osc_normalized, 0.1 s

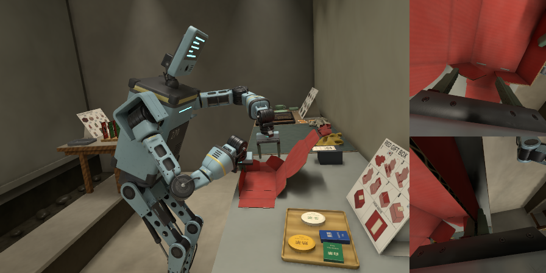R 425 5 55, -2 62 -79, -100 -5 -1, 3. L 544 117 91, 4 0 -100, -100 -5 -4, 84. Base. Camera 683 -1320 546, -31 93 -22, 95 29 -11

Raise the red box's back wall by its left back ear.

[0.000, 0.000, 0.000, 0.000, 0.000, 0.000, 0.99, -0.070, -0.003, -0.013, 0.000, 0.000, 0.000, -0.07, 0.000, 0.000, 0.000]
